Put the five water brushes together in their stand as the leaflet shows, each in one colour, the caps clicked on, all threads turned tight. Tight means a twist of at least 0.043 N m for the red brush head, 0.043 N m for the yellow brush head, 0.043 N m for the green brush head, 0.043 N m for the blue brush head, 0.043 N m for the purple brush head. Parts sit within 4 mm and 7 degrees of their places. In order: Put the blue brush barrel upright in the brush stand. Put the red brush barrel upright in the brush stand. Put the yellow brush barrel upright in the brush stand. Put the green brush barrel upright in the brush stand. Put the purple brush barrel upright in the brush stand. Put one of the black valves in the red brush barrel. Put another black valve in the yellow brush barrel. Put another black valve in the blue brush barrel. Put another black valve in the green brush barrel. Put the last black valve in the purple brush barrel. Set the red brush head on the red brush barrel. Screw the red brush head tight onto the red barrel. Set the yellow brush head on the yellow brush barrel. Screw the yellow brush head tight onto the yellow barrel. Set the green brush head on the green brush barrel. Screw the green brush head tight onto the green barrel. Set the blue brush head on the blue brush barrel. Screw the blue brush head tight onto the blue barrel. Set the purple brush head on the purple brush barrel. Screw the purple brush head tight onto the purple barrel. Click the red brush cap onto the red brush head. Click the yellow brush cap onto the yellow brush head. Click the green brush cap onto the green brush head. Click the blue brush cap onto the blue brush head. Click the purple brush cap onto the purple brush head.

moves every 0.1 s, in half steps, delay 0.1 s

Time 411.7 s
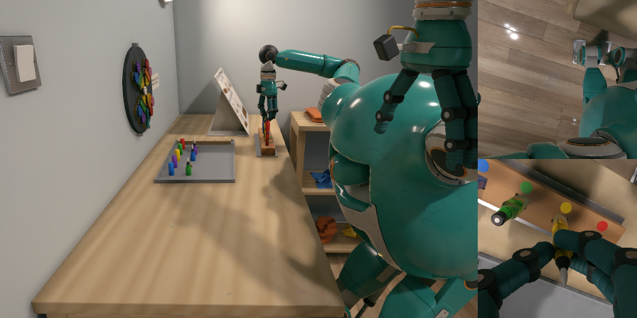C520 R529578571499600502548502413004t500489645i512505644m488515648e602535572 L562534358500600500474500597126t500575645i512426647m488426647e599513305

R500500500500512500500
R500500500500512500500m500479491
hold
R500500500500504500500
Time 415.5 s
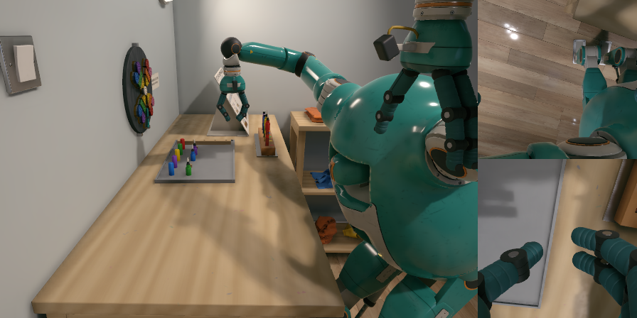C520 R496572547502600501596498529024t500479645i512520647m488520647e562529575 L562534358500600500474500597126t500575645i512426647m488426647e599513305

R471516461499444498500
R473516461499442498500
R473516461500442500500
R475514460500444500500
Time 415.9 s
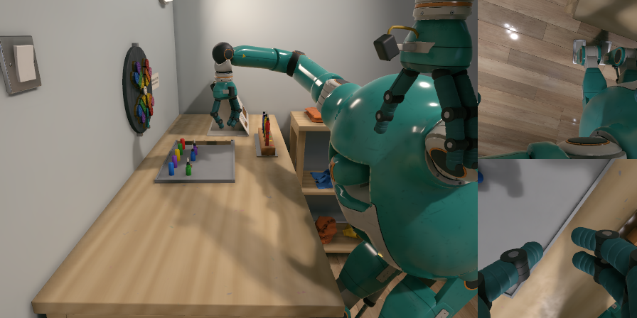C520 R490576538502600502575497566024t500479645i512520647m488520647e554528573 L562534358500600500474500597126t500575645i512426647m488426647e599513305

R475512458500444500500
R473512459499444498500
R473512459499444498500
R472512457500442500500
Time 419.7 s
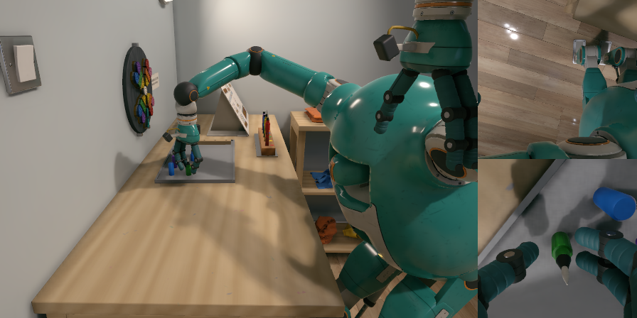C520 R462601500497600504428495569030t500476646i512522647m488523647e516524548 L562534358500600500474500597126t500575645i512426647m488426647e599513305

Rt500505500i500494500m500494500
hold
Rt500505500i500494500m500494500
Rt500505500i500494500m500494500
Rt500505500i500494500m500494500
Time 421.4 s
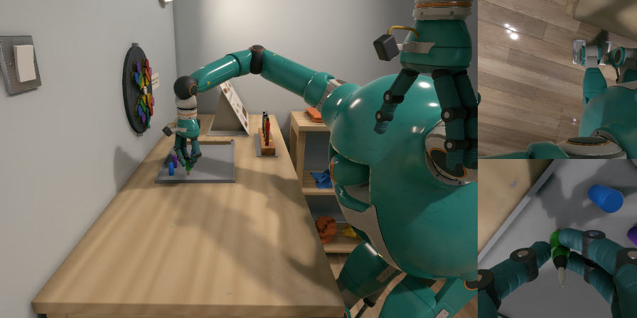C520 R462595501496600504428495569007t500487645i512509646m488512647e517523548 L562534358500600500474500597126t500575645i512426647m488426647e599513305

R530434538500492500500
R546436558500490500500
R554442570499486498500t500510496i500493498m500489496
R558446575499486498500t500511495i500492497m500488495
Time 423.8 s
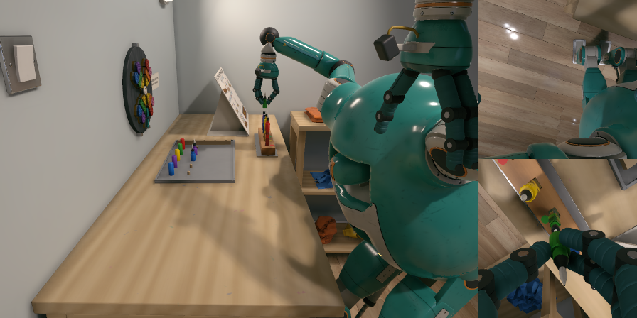C520 R529565583496600502414495550007t500487645i512509647m488512647e598536574 L562534358500600500474500597126t500575645i512426647m488426647e600513305

R503520503
R500508500
hold
hold
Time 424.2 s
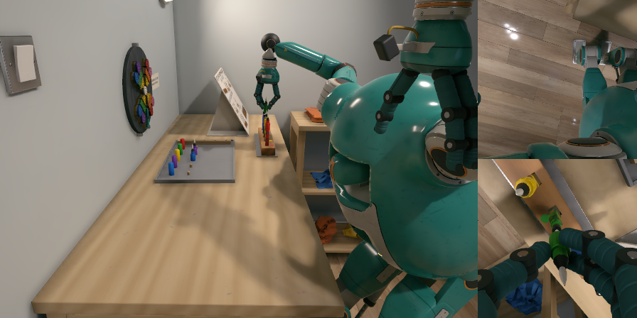C520 R529569584496600503414495550007t500487645i512509647m488512647e600539574 L562534358500600500474500597126t500575645i512426647m488426647e600513305

hold
R500500500503500497500
R500502500504500494500
R500508500504500494500
R500510500
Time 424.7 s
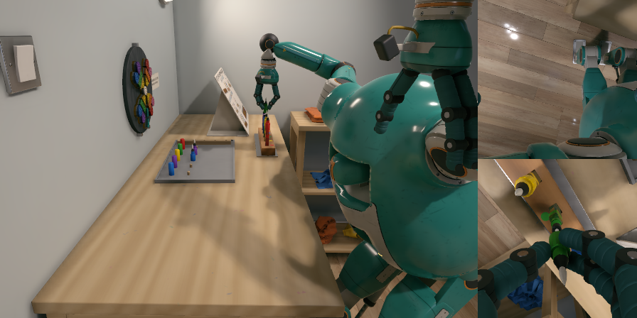C520 R529569584498600505414496550007t500487645i512509647m488512647e599538574 L562534358500600500474500597126t500575645i512426647m488426647e600513305

R500510500
R502512499
R500512500
R500512500
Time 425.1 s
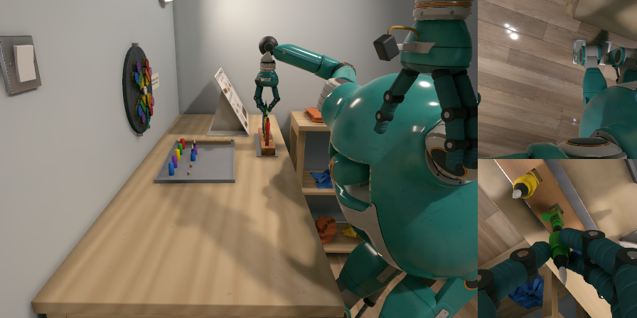C520 R529571584499600505414497550007t500487645i512509647m488512647e599538574 L562534358500600500475500597126t500575645i512426647m488426647e600513305

R500512500
R500512500
R500510500
R500510500
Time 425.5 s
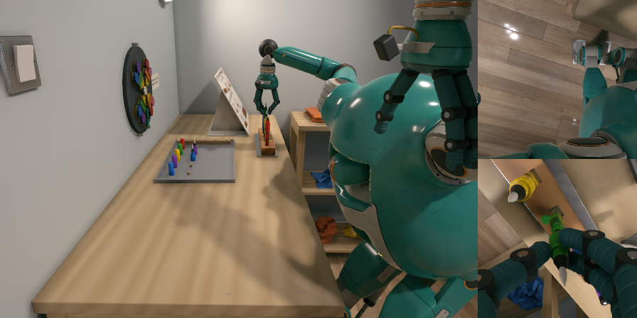C520 R529574584499600505414496550007t500487645i512509647m488512647e600539574 L562534358500600500474500597126t500575645i512426647m488426647e600513305

R500512500
R500512500
R500512500
R500512500
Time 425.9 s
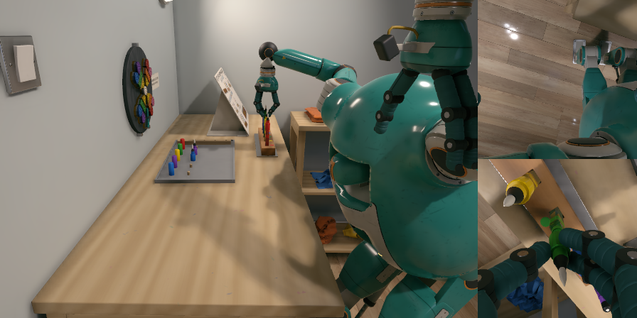C520 R529576584499600505414496550007t500487645i512509647m488512647e600540574 L562534358500600500474500597126t500575645i512426647m488426647e600513305

R500510500
R500508500
R500500500t500510496i500493497m500489496
hold
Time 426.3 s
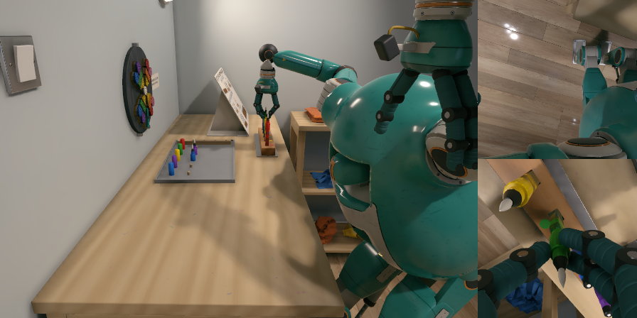C520 R529578584499600506414496550007t500487645i512509646m488512647e601541574 L562534358500600500474500597126t500575645i512426647m488426647e600513305

hold
Rt500511496
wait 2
R500500500500506500500t500509496i500495498m500491496
R500502500500524500500
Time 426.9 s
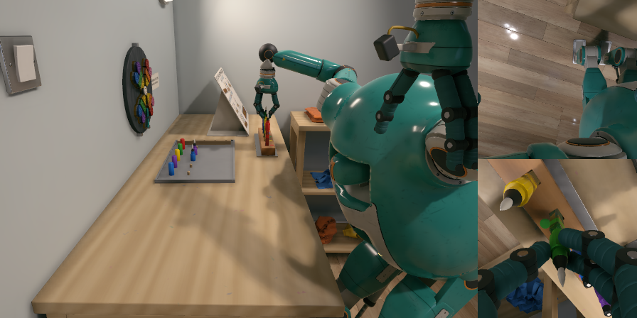C520 R529577584499600505414496550007t500487645i512509646m488512647e601541574 L562534358500600500474500597126t500575645i512426647m488426647e600513305

R500502500500544500500
R500502500501566502500
R500502500503582501500
R498500501502588499500m500490496
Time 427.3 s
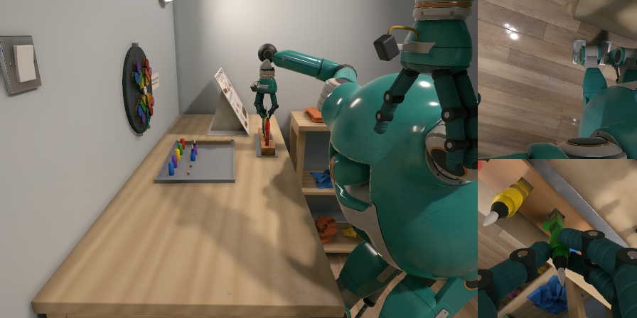C520 R529578584500600505433496574007t500487645i512509646m488512647e600540574 L562534358500600500474500597126t500575645i512426647m488426647e600513305

R498502501500590500500t500511496i500494498m500489496
R498502501500590500500t500512495i500493497m500488495
R500502500500590500500i500492497
R500502500501590502500t500512495
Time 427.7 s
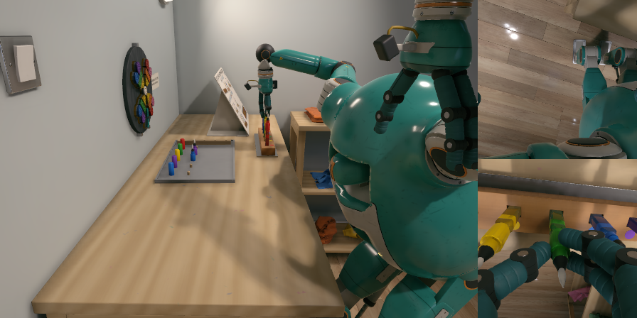C520 R529578584504600504493496600007t500487645i512509646m488512647e599537574 L562534358500600500474500597126t500575645i512426647m488426647e599513305

R498500501503590501500
R498502501502590499500
R498502501500590500500
R501502502501590502500
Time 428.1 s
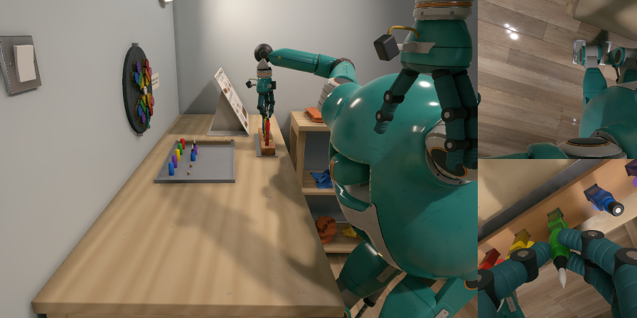C520 R529578584506600501556496582006t500487645i512509646m488512647e598534574 L562534358500600500474500597126t500575645i512426647m488426647e600513305

R501502502501590502500
R501502502500590500500
R501502502500590500500
R501502502502588499500
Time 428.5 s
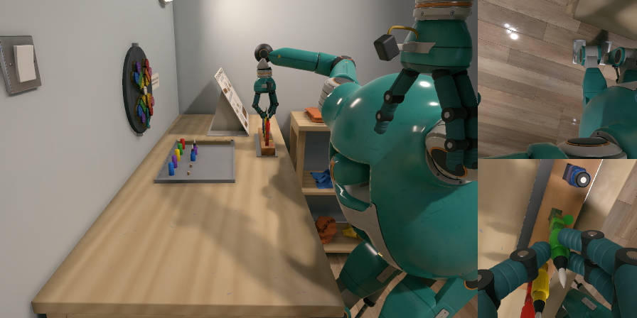C520 R529578584504600497595497530006t500487645i512508646m488512647e598532573 L562534358500600500474500597126t500575645i512426647m488426647e600513305

R501502502502590499500
R500502500500590500500
R500500500501590502500
R501502502501588502500
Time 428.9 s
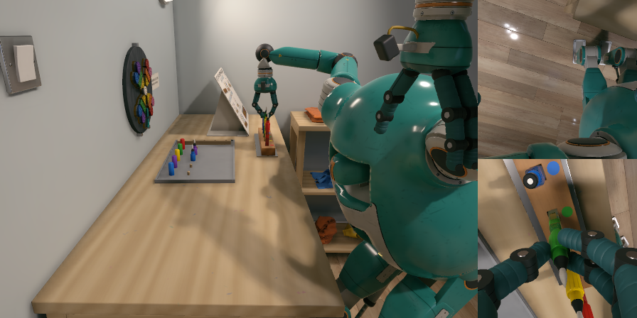C520 R529578584502600495593496464006t500487645i512508646m488512647e600530572 L562534358500600500474500597126t500575645i512426647m488426647e600513305

R501502502500588500500
R502502499500590500500i500494498
R502502499502590499500i500493497
R502502499502590499500
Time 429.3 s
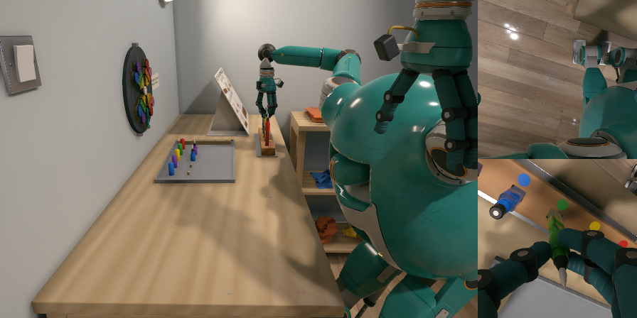C520 R529578585498600495552496414006t500487645i512509646m488512647e602526571 L562534358500600500474500597126t500575645i512426647m488426647e600513305

R502502499500590500500
R502500499501590502500
R500502500501590502500
R500502500500590500500
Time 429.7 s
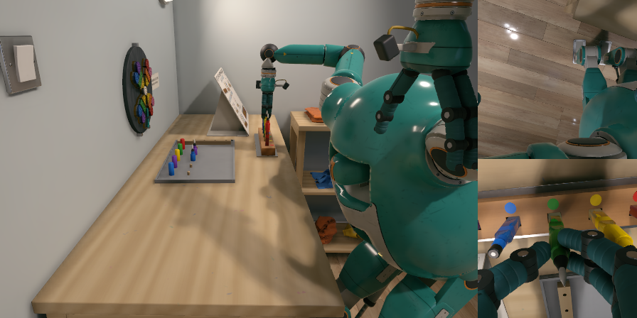C520 R529578584495600497488496401006t500487645i512509646m488512647e604523569 L562534358500600500474500597126t500575645i512426647m488426647e600513305

R500502500500590500500
R500502500502590499500
R500502500502590499500
R501502497500586500500
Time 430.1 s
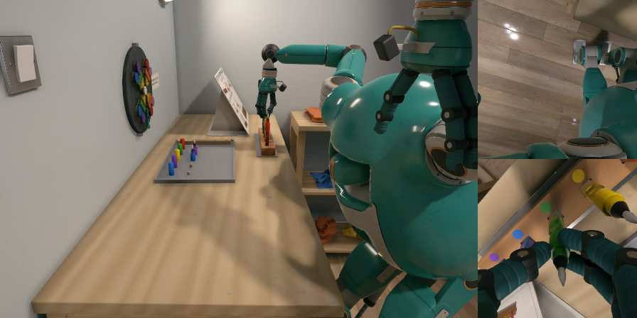C520 R529578585494600501429496430006t500487645i512508646m488512647e605523568 L562534358500600500474500597126t500575645i512426647m488426647e600513305

R499502498500566500500
R500502500500542500500
R500502500500520500500
hold
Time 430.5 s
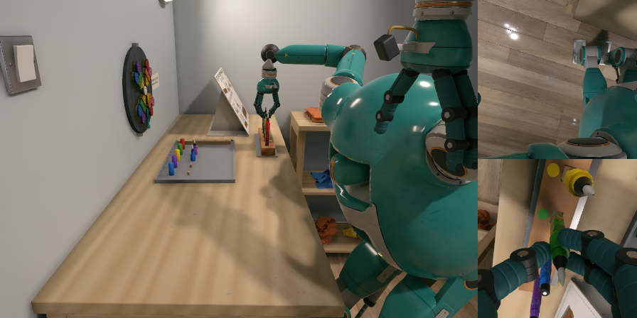C520 R529578584495600503404496472006t500487645i512508646m488512647e605523569 L562534358500600500474500597126t500575645i512426647m488426647e600513305

hold
R500502500500500500500t500510496i500495498m500491497
Rt500503499i500498499m500497499
Rt500499500i500501500m500501500
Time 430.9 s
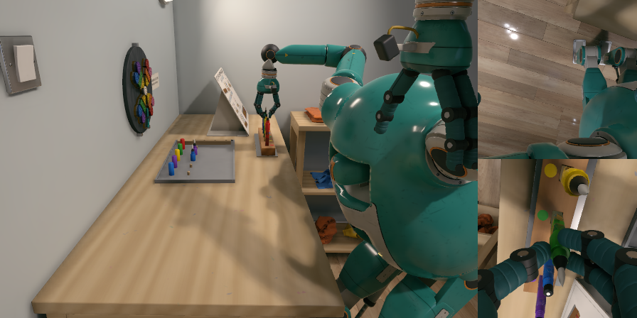C520 R529578584495600503403496475006t500487645i512509646m488512647e605523568 L562534358500600500474500597126t500575645i512426647m488426647e600513305

Rt500498500i500502500m500502500
Rt500497500i500503500m500503500
Rt500496500i500504500m500504500
Rt500494500i500509500m500506499
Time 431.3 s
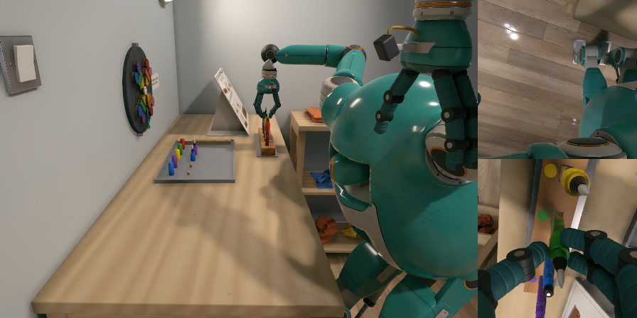C520 R529578584495600503403496475013t500484645i512511646m488515647e605523568 L562534358500600500474500597126t500575645i512426647m488426647e600513305

Rt500497500
Rm500503500
Rm500501500
R500498500500496500500e501512504
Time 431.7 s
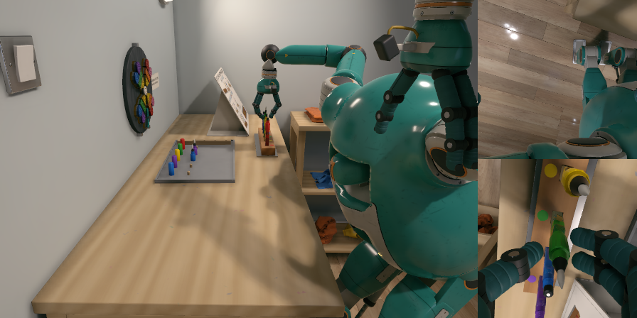C520 R529578584495600503403496475023t500480645i512519646m488520647e605523568 L562534358500600500474500597126t500575645i512426647m488426647e600513305

R499496503500480500500e500536511
R499494503500458500500e495560517
R499490503499428498500e491558516
R499488503499402498500e487538511
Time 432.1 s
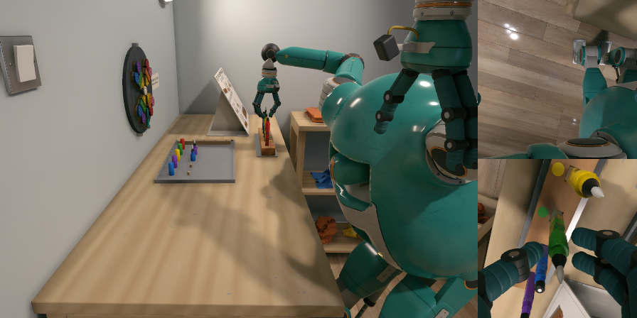C520 R529577584495600502411496454023t500480645i512520646m488520646e605530570 L562534358500600500475500597126t500575645i512426647m488426647e600513305

R499492503499392498500
R498498501499390498500
R498500501501388497500
R496500501501388497500e487500505
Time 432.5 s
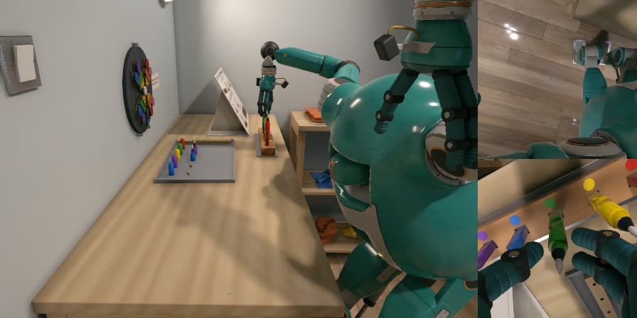C520 R529576585496600498471497404023t500480645i512520646m488520646e603537572 L562534358500600500474500597126t500575645i512426647m488426647e599513305

R498500501499388498500
R497500499500390500500
R497500499500390500500
R497500499502388499500
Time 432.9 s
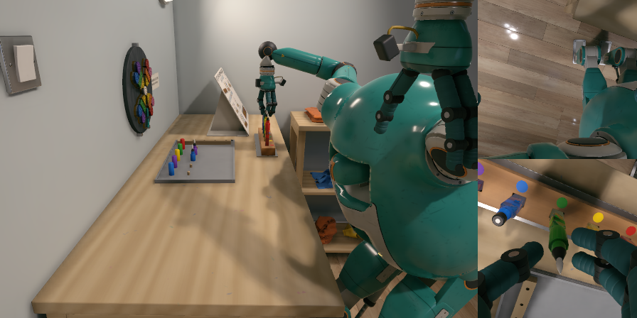C520 R529576585498600497551498414023t500480645i512520646m488520646e600538573 L562534358500600500475500597126t500575645i512426647m488426647e599513305

R499500498502388499500
R499500496500388500500
R499500496500388500500e497484499
R499500498500390500500
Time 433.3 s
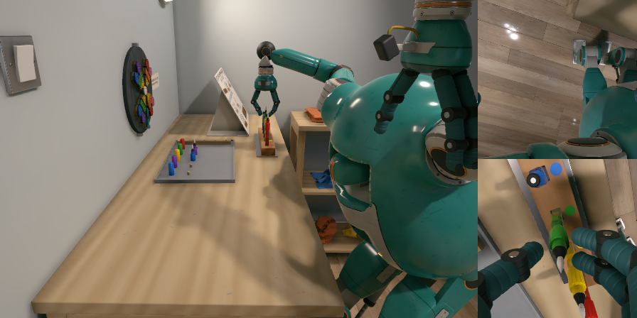C520 R528576584500600498598499480023t500480645i512520646m488520646e598541574 L562534358500600500474500597126t500575645i512426647m488426647e599513305

R501500497500390500500
R499500498499388503500
R501500497498388501500e500502500
R501500497498388501500
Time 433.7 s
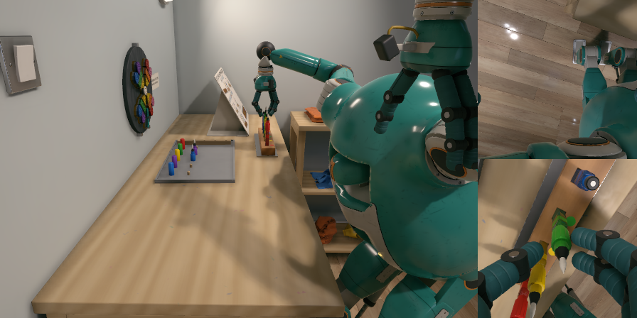C520 R528576584501600499581500558023t500480645i512520646m488520646e598540574 L562534358500600500474500597126t500575645i512426647m488426647e599513305

R504500499498388501500e504498499
R504500499496390501500e511486496
R502500499496388501500
R503500501498388501500
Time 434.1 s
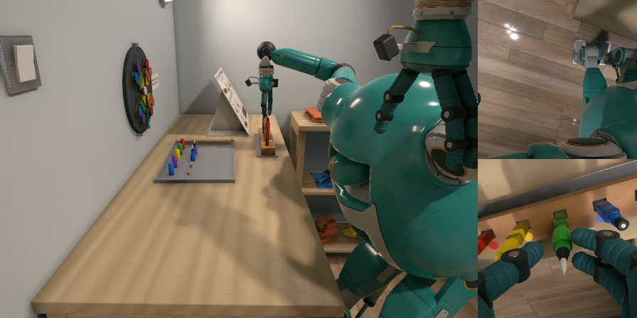C520 R529576583501600499513501599023t500480645i512520646m488520646e599539574 L562534358500600500475500597126t500575645i512426647m488426647e599513305

R503500501498388501500
R503500501497390499500e501484497
R501506502497388499500
R503510501497394499500e500500500
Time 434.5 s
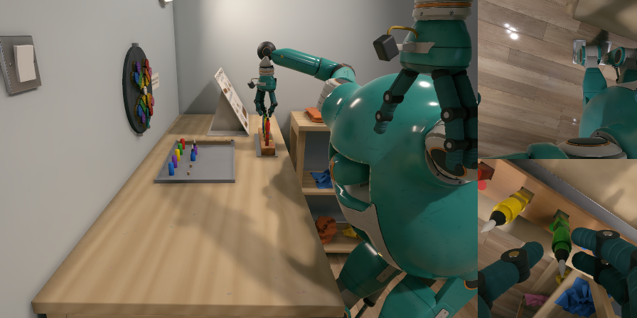C520 R529576584502600499436502576023t500480645i512520646m488520646e599540574 L562534358500600500474500597126t500575645i512426647m488426647e599513305

R501512502497420499500
R501508502500452500500
R500504500500478500500
hold
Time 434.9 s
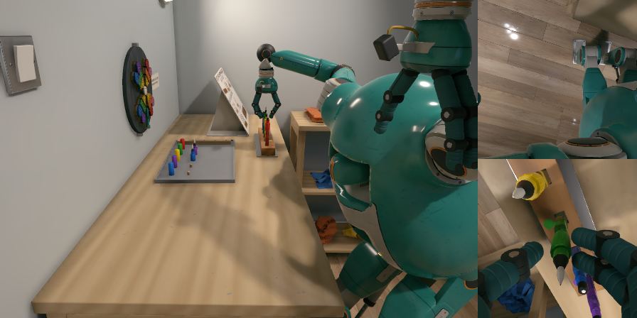C520 R529578584502600500406502535023t500480645i512520646m488520646e599540574 L562534358500600500475500597126t500575645i512426647m488426647e600513305

hold
Rt500504500i500497500m500496500
Rt500505500i500496500m500495500
Rt500505500i500496500
Rt500505500i500496500m500495500
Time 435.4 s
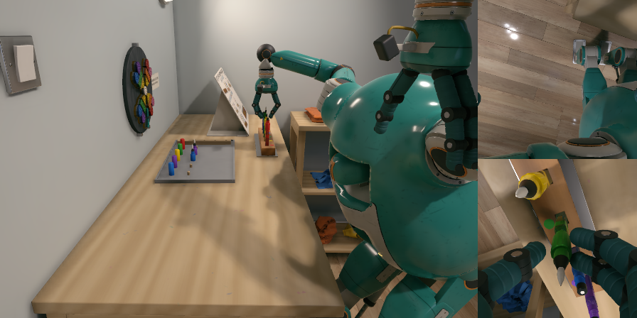C520 R530578584502600499406502534018t500483645i512517646m488517647e599540574 L562534358500600500474500597126t500575645i512426647m488426647e600513305

Rt500505500i500496500m500495500
Rt500505500i500496500m500495500
Rt500499500i500496500m500501500
Rt500504498i500498499m500497498
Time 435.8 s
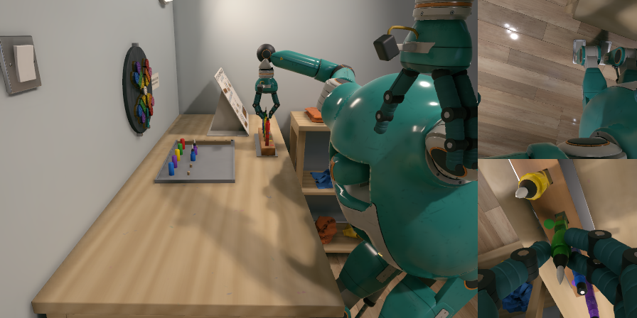C520 R530578584502600499406502534010t500487646i512514647m488514647e599540574 L562534358500600500474500597126t500575645i512426647m488426647e600513305

R500500500t500510496i500495498m500492497
Rt500513494i500493497m500490496
R500500500500504500500
R500500500500520500500
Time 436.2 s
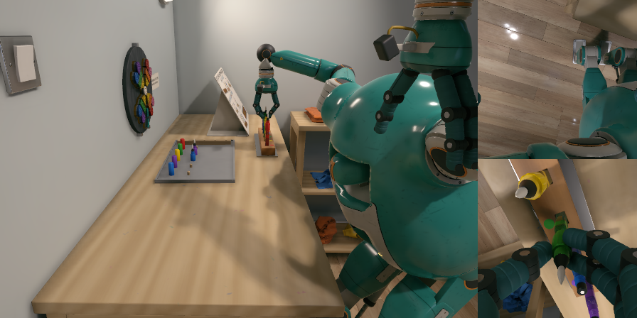C520 R530578584502600499406502534007t500488645i512513646m488513646e599540574 L562534358500600500474500597126t500575645i512426647m488426647e600513305

R500500500500542500500t500510496i500492497m500490497
R499500498500572500500
R499500498502598499500
R497500499502608499500t500511495m500490496
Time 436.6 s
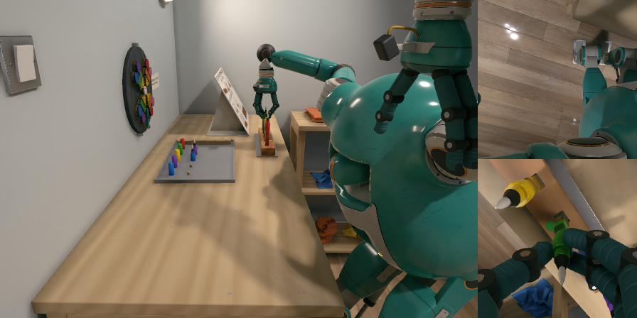C520 R529578584502600498421503561007t500489645i512512646m488513647e599540574 L562534358500600500474500597126t500575645i512426647m488426647e600513305

R497500499503610501500t500513494i500491496m500489495
R497500499503612501500t500514494i500490496m500487495
R500500500501612502500t500515493e511480494
R498500501501612502500i500490496
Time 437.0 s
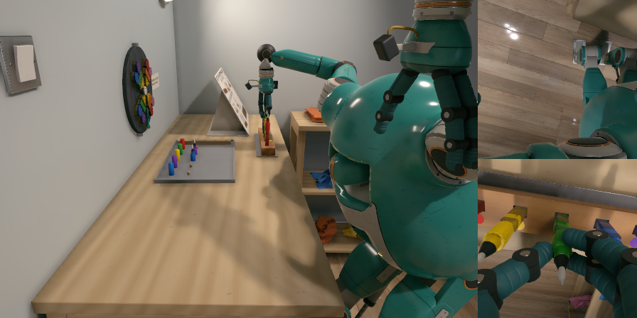C520 R529578584501600498491502600006t500489645i512512646m488512646e600537573 L562534358500600500474500597126t500575645i512426647m488426647e600513305

R498500501502612499500
R498500501502612499500e498506501
R498500501501612502500
R499500503501612502500
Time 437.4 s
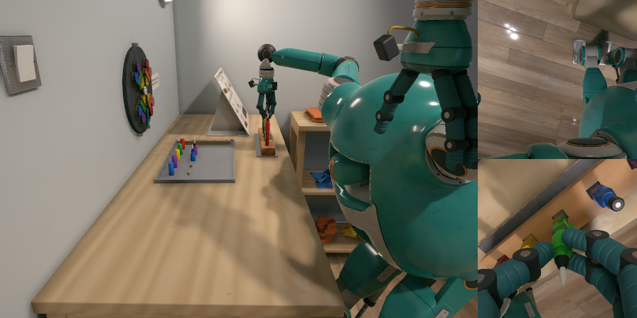C520 R529578584499600499567502574006t500489645i512512646m488513647e601534573 L562534358500600500474500597126t500575645i512426647m488426647e600513305

R501500502502610499500e498500501
R501500502502610499500e495514504
R499502503500612500500
R501502502500612500500
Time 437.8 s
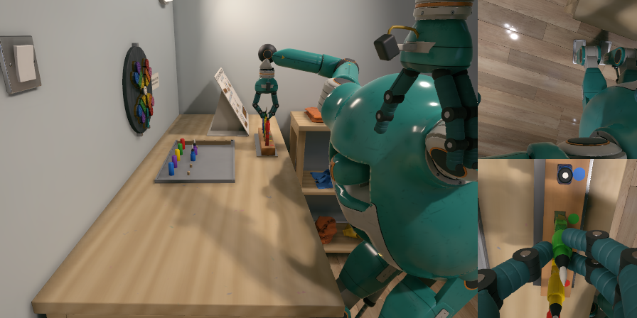C520 R528578584498600500600502501006t500489645i512512646m488513647e601535573 L562534358500600500475500597126t500575645i512426647m488426647e599513305

R501500502502612499500e500500500
R501500502503612501500e499512503
R501500502503612501500
R503500501502612499500
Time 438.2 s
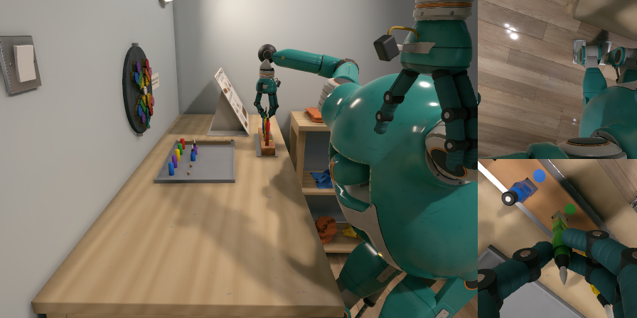C520 R528578585498600501568502427006t500489645i512512646m488513647e601535573 L562534358500600500474500597126t500575645i512426647m488426647e599513305

R502500499502612499500e496500501
R502500499500610500500e495514504
R503500501500610500500
R503500501502612499500
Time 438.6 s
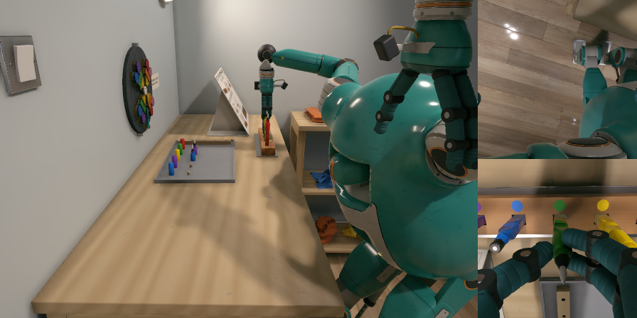C520 R529578585500600502493502400006t500489645i512512646m488513647e601535573 L562534358500600500474500597126t500575645i512426647m488426647e600513305

R502500499503612501500
R501500497503612501500e499492498
R501500497500606500500e497514503
R499500498500580500500
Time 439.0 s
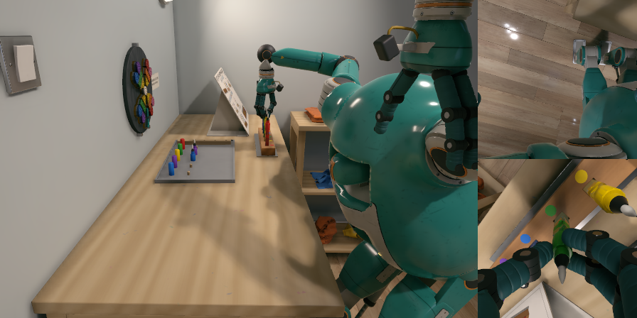C520 R529578585502600502422503438006t500489645i512512646m488512647e601532572 L562534358500600500474500597126t500575645i512426647m488426647e599513305

R502500499500548500500
R502500499500522500500t500512495i500492497m500489496
Rt500510496i500493497m500490496
hold
